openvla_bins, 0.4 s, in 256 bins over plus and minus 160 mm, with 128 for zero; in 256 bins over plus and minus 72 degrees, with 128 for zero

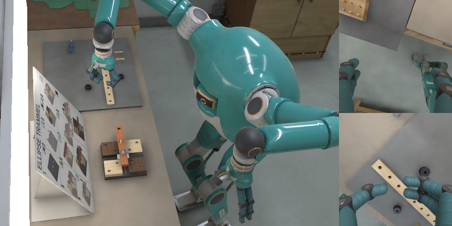R -248 -113 1802, -9 68 73, -88 -39 26, 24, tips 0 -21 130, 12 20 131, -12 20 131. L 171 228 1318, -9 68 73, -46 -68 57, 126, tips 0 75 145, 12 -74 147, -12 -74 147. Base. Camera 1339, 9 -68 -73

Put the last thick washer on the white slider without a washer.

58 144 111 125 141 141 50 128 128 128 128 128 128 128 128 128 128 128 128 128 128 128 255 128 128 128 128 128 128 128 128 128 128 128 128
